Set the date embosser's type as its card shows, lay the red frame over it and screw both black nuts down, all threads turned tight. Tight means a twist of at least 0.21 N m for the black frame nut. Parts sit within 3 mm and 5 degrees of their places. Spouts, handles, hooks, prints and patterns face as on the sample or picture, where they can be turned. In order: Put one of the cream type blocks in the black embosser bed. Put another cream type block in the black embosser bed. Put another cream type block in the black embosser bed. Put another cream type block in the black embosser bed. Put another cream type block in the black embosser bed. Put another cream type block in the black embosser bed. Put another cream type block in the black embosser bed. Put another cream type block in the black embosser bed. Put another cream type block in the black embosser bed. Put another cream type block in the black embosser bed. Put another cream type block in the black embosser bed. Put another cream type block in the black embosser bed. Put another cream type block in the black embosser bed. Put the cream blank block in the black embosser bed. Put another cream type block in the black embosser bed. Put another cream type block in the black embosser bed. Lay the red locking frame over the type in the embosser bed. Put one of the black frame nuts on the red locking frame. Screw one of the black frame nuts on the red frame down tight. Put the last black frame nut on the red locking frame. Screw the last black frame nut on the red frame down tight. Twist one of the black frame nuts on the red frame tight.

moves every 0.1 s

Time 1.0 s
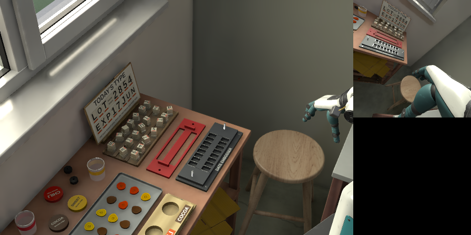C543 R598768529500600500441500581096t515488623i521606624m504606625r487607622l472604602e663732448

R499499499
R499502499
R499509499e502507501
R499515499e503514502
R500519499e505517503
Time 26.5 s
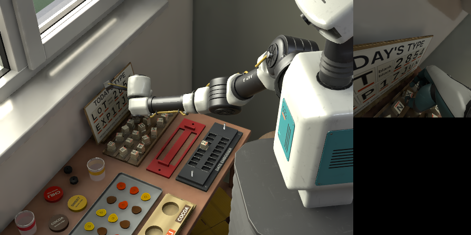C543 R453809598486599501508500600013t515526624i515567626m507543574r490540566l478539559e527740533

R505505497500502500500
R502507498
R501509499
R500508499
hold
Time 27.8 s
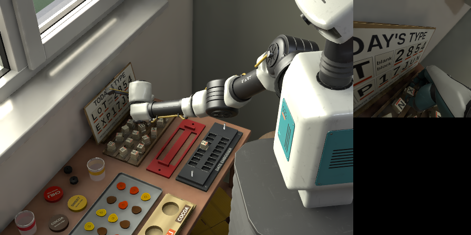C543 R454814598486599502510500600008t515530624i515563626m507543574r490540566l478539559e524740531

R501499499t501504500i501494500
Rt501502500i501496499
Rt501507498i501491497m500500499r500501498l501500499
R501495499t501513496i502487495m500500497r500500497l501500497
R501490499t501515495i502487495r500500497
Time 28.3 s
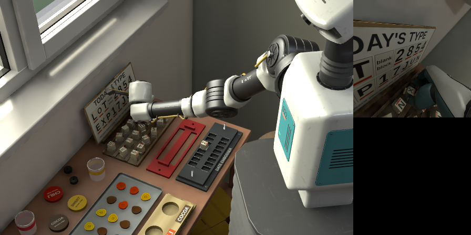C543 R454814598486599501510500600005t515531624i516560625m507543573r490540565l479539558e524740531

R501481499t501515495i502486495m500500497r500500497l501500497
R502471498m500500497r500500497
R506469495500501500500m500500497r500500497l501501498
R512476489500502500500m500500497r500500497l500500498
R521486480500504500500
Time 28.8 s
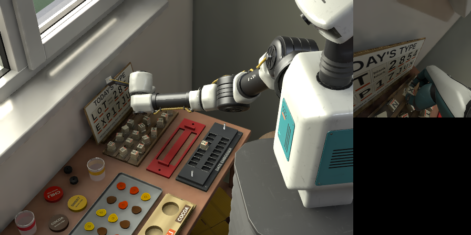C543 R457803596486599502511500599005t515532624i516560625m507543568r490540560l479540554e534740537

R531493471500506500500m500500497r500501497l500500498
R538497464500507499500
R542499461500507499500m500500497
R543499460499508500500m500501498r500501499l500501499
R543500460499508500500
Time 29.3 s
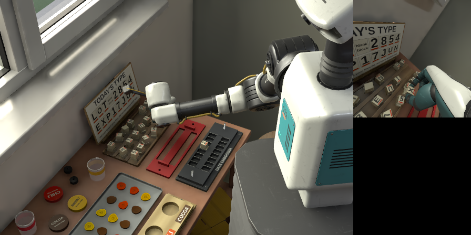C543 R475801579486599504523499597005t515532624i516560625m507544564r490541557l479540552e556742540

R542500460500508499500
R542500460500508499500m500501499r499501499l500501499
R542499460500508499500
R542499460500508499500
R542500459500508499500
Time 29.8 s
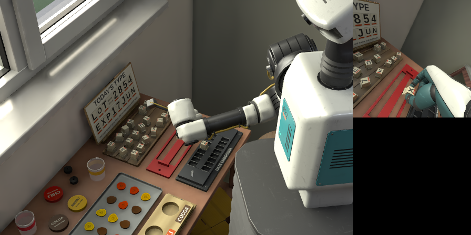C543 R497801559488599506536499593005t515532624i516560625m507545563r490542556l478541551e574745533

R542500460500508499500
R539500463500507499500
R534501467500506500500
R526506474500505500500
R516514483
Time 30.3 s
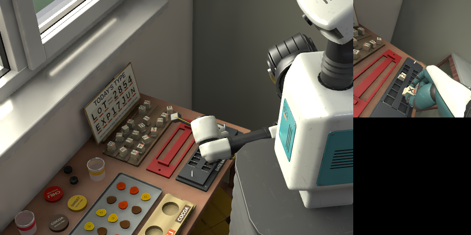C543 R516802542489599508547498588006t515532624i516560625m507545563r490542556l478541551e589749516

R507517492500502499500
R502514497
R499508499
hold
hold
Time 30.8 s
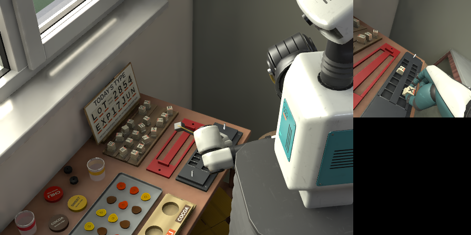C543 R518808540490599508548498588006t515532624i516560625m507545563r490542556l478541551e590750511

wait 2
R499499499
R498499499
R497499500
hold
R499499499
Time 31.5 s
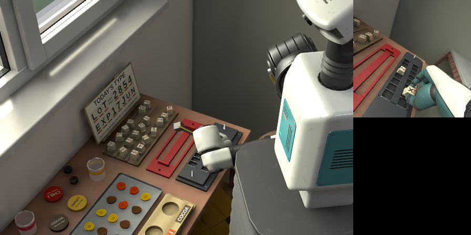C543 R517808540490599508548498588006t515532624i516560625m507545563r490542556l478541551e589751512

hold
hold
R500500499500501500500
R500502498500502500500
R499504498500502500500
R499506499
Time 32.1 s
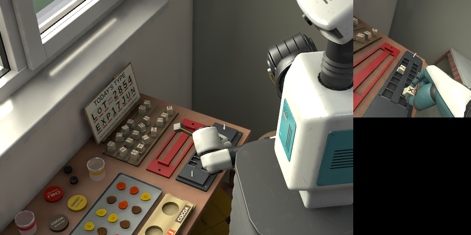C543 R517810540490599508550498587006t515532624i516560625m507545563r490542556l478541551e589751511

R499506499
R499506499
R500506499
R500505499
R499503499
